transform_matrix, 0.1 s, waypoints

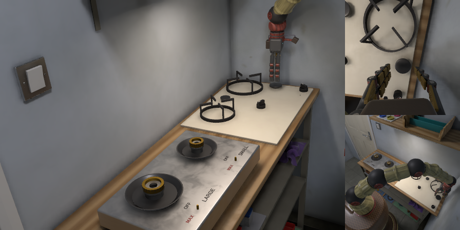R 591 -488 74, 0 1 -100, 18 -98 -1, 74. Base. Camera 86 1131 699, 51 -74 -43, -84 -53 -10
matrix: 0.984 0.178 0.000 0.591 0.178 -0.984 0.009 -0.488 0.001 -0.009 -1.000 0.074; gripper: 0.074
base: 0.000 0.000 0.000

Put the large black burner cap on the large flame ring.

matrix: 0.984 0.179 0.008 0.591 0.179 -0.984 0.001 -0.489 0.008 0.001 -1.000 0.054
base: 0.000 0.001 0.000
